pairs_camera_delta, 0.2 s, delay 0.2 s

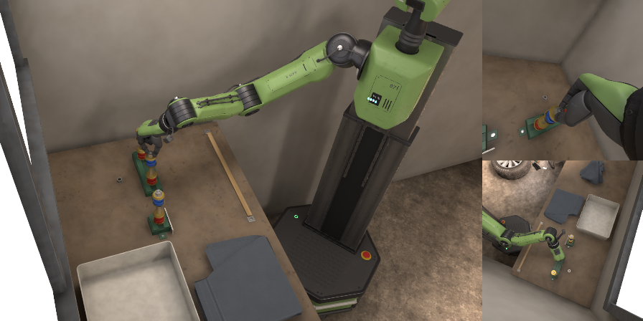R -285 -29 1532, -9 68 72, -91 -35 21, 5, tips 16 33 125, 15 60 126, 7 46 69, -10 42 62. Base. Camera 2109, 11 -68 -73

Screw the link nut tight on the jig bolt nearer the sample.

position x=+0 y=+0 z=+0 grip=+5 thumb thumb_x=-9 thumb_y=-3 thumb_z=-1 index index_x=+8 index_y=+3 index_z=+0 middle middle_x=+0 middle_y=+0 middle_z=+0 ring ring_x=+0 ring_y=+0 ring_z=-1 | base forward=+0 left=+0 turn_left=+0.0
